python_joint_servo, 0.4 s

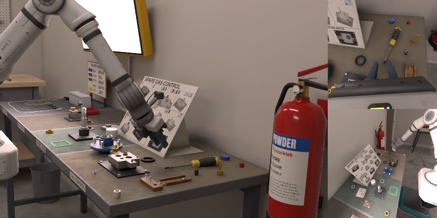R joints 37 35 111 77 30 61, 596 -260 100, 61 17 -78, 25 -97 -1, 25. Torso joints 543. Camera -104 -1396 465, 52 83 -18, 85 -52 3
arm.servo_j([0.637, 0.612, 1.937, 1.350, 0.531, 1.066])
arm.gripper.move(0.025)
torso.move(0.543)

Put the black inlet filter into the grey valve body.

arm.servo_j([0.659, 0.786, 1.620, 1.178, 0.547, 1.322])
